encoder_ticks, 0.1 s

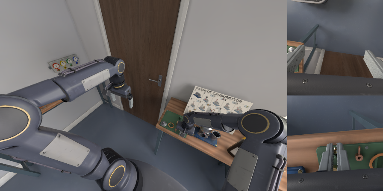R joints -12 53 5 97 -37 41 50, 473 -74 25, 0 0 -100, 8 100 0, 6. L joints -7 -7 -8 102 -21 85 1, 331 315 338, 0 0 -100, 0 100 0, 110. Torso joints 526. Base. Camera 47 38 742, 66 32 -68, 44 -90 0
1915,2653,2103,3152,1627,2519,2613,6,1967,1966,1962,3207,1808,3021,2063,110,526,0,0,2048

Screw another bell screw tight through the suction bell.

1916,2646,2105,3153,1630,2525,2610,4,1967,1966,1962,3207,1808,3021,2063,110,526,0,0,2048
